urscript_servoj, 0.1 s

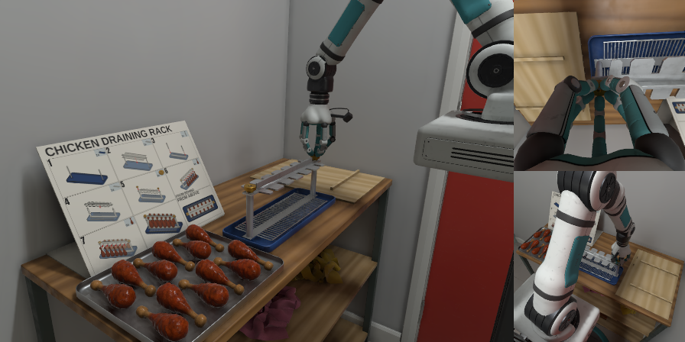R joints 5 27 119 0 35 -41, 514 -40 948, 0 0 -100, 81 59 0, 17, tips 0 -16 147, 16 -6 147, 10 14 146, -10 14 147, -16 -5 147. Torso joints 745. Base. Camera -10 964 1234, 57 -76 -30, -80 -60 2
servoj([0.0898, 0.4631, 2.0741, 0.0025, 0.6023, -0.7191])
rq_move(227)
set_thumb([0.000, -0.016, 0.147])
set_index([0.016, -0.006, 0.147])
set_middle([0.010, 0.014, 0.146])
set_ring([-0.010, 0.014, 0.147])
set_little([-0.016, -0.005, 0.147])
set_torso([0.745])
set_base([0.000, 0.000, 0.0000])

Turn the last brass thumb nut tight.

servoj([0.0891, 0.4700, 2.0749, 0.0002, 0.5951, -0.2448])
set_thumb([0.000, -0.017, 0.147])
set_index([0.016, -0.003, 0.147])
set_middle([0.010, 0.014, 0.147])
set_ring([-0.010, 0.013, 0.147])
set_little([-0.016, -0.005, 0.146])
set_base([0.000, 0.000, 0.0001])
